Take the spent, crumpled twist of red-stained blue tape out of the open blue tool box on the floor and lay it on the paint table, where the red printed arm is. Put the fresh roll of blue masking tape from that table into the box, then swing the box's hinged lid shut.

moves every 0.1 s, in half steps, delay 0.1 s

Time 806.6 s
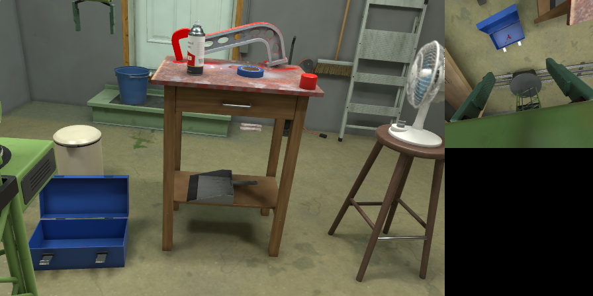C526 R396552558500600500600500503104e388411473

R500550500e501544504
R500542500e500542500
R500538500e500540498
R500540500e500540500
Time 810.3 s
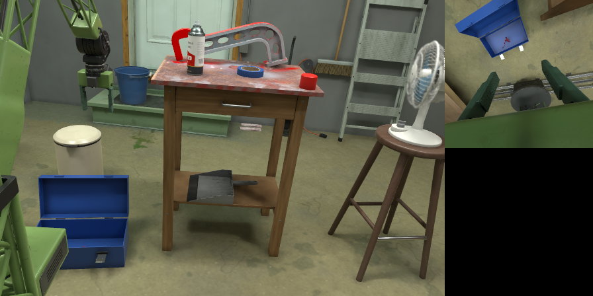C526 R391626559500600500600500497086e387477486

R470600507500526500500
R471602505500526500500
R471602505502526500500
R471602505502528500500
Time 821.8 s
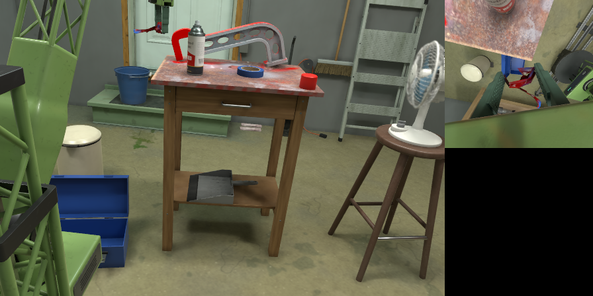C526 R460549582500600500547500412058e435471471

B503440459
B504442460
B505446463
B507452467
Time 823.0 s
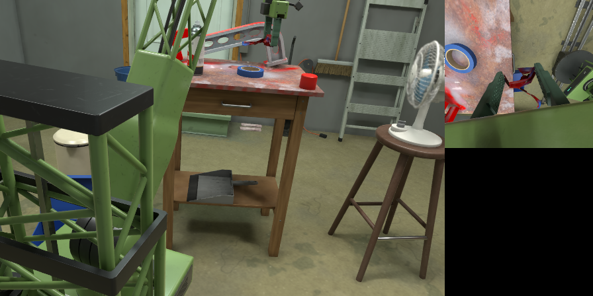C526 R544550564500600500528500404058e492471462

R508508514
R517516530
R526528547
R532532561
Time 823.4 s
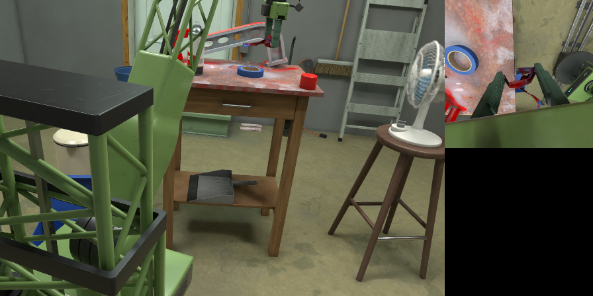C526 R547552568500600500528500404058e496475468

R538542570
R539548574
R539554574
R540558572
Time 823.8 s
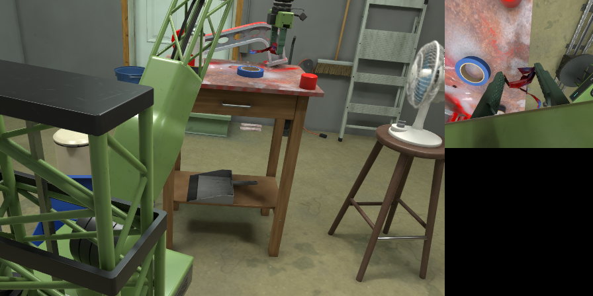C526 R555561584500600500528500404058e504487484

R537564568
R534568561
R526566547
R517562531
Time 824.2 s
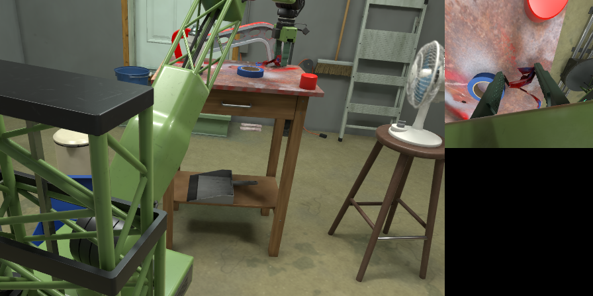C526 R563576598500600500528500404058e511500497

R507550516
R503540507
R500530500
R500524500
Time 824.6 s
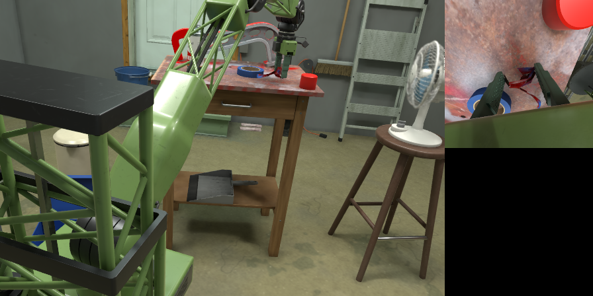C526 R564587602500600500528500404058e512503500

R500514498
hold
hold
hold
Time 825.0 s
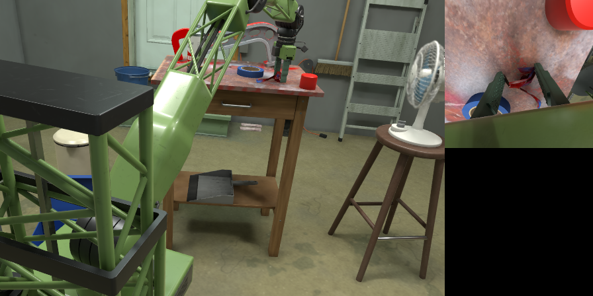C526 R564589601500600500528500404058e512503500

hold
hold
R498500502
hold
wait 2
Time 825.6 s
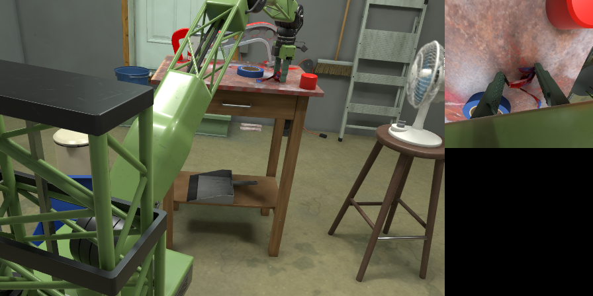C526 R564589602500600500528500404058e512503500

R500500500500500500521
hold
hold
hold
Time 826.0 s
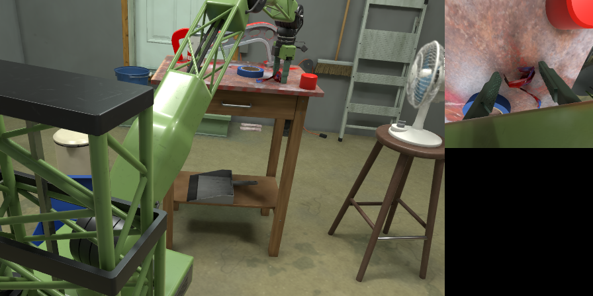C526 R564589602500600500528500404079e512503500

hold
hold
R500490500
R500472500
R498448502
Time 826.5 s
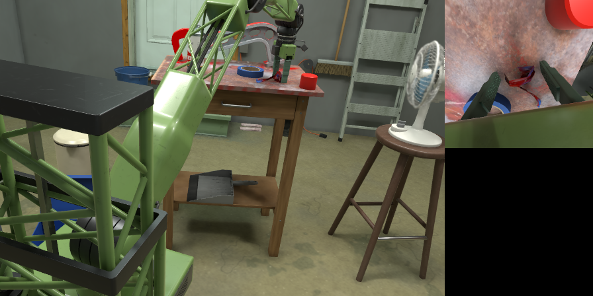C526 R564586602500600500528500404079e512502500

R493428505500498500500
R477422516500494500500
R452432532500486500500
R430452548500480500465
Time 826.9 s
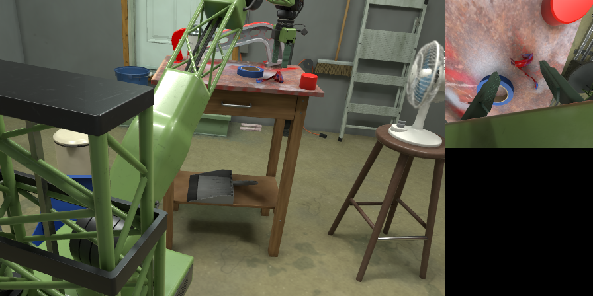C526 R558570605500600501533500406079e509501501

R419470556498474500500
R414488560498470500500
R414502560500470500500
R421510555500472500500
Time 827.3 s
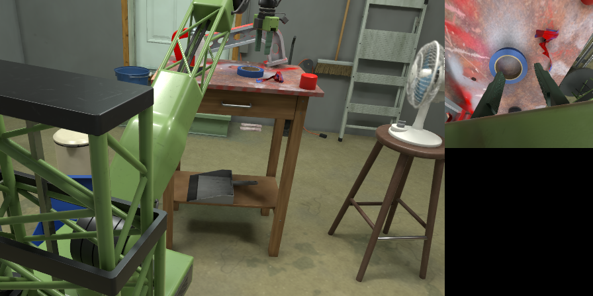C526 R540566618501600500553500415044e500506509

R428516550500476502500
R442512538500480502500
R460510527500486500500
R477504516502492500500
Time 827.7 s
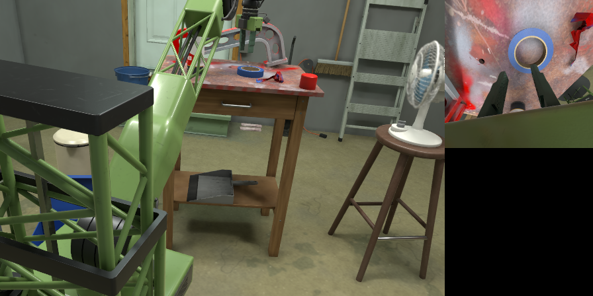C526 R527569627500600499565499424044e494511516

hold
R500500500
hold
hold
R507516505
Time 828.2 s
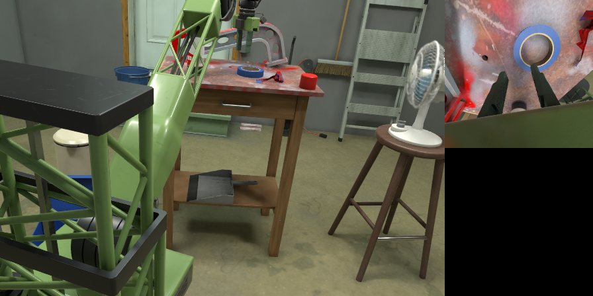C526 R526569627500600500566500425044e493511516

R514534511
R512558510
R505568505
R502566502
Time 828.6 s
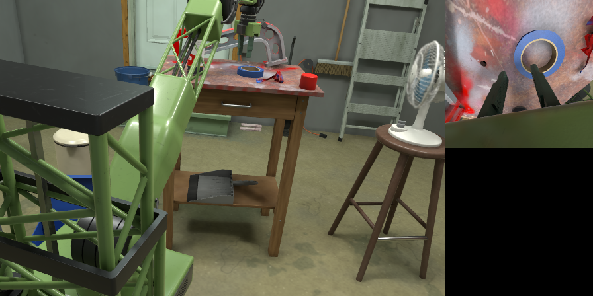C526 R528578629500600500566500425044e495514518

R500554500
R500538500
R500528500
R500516500
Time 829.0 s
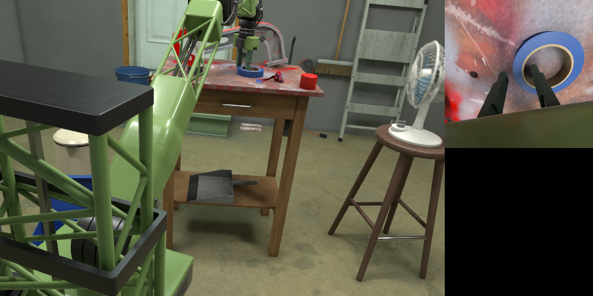C526 R528589629500600500566500425044e495515519

R500504500
hold
R500498500500502500460
R500500500500502500460
